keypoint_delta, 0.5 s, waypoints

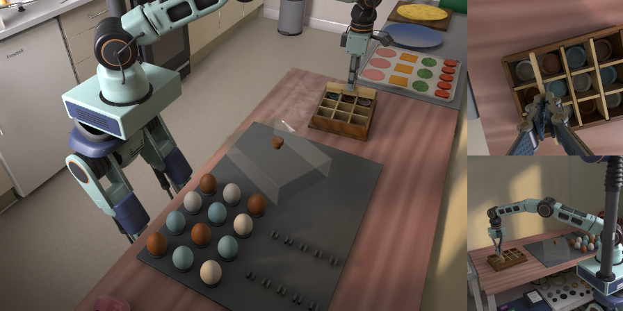R 381 634 1041, 5 100 -2, -40 0 -92, 4. Base. Camera 720, 0 67 74, 100 0 0

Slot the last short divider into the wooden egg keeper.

R502504502494501497498501505 B500500500
